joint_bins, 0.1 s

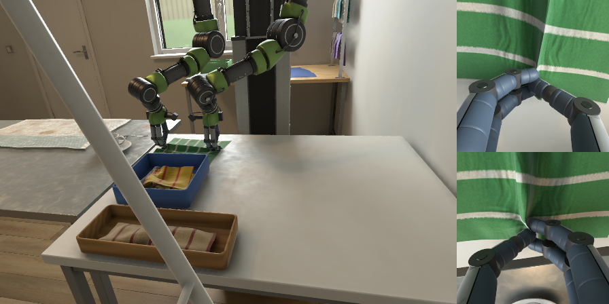R joints 32 -13 90 -18 -111 -29, 253 -365 25, 4 0 -100, 100 -8 4, 0, tips 0 -5 144, 12 5 147, -12 -1 144. L joints -56 16 57 29 -97 49, 270 -151 24, 4 0 -100, -100 8 -3, 0, tips 0 4 141, 12 -2 143, -12 -2 146. Torso joints 777. Base. Camera 1213 123 451, -88 -21 -42, -20 98 -7

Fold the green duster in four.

127 125 134 131 129 129 0 128 128 128 128 128 128 128 128 128 129 124 137 125 125 130 0 128 128 128 128 128 128 128 128 128 128 128 128 128
